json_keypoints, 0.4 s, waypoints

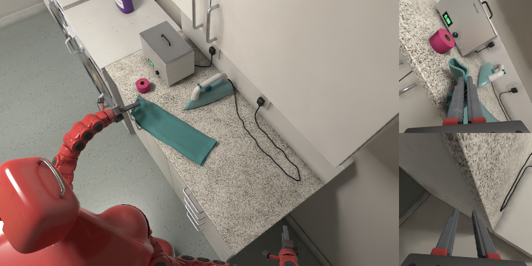R 292 -742 -5, 75 -7 -66, 66 7 74, 27. L 748 34 95, 77 -54 -34, -1 -55 84, 5. Camera 14 -415 1290, 47 8 -88, 18 -98 0
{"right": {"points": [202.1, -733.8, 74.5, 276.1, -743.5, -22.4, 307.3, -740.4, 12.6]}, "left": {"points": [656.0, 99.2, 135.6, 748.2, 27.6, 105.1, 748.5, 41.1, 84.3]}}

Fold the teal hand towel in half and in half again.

{"right": {"points": [202.0, -733.9, 74.4, 276.1, -743.5, -22.4, 307.3, -740.5, 12.5]}, "left": {"points": [657.7, 84.7, 172.4, 741.4, 9.8, 128.9, 745.2, 24.5, 115.5]}}
